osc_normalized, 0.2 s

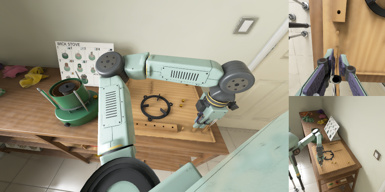R 315 -360 99, 0 0 -100, 85 -52 0, 14. Base. Head -28 46. Camera 227 -38 507, 61 -33 -72, -47 -88 0

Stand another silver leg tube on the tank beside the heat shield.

[0.000, 0.000, 0.112, 0.000, 0.000, 0.000, 0.87, 0.000, 0.000, 0.000, 0.000, 0.000]
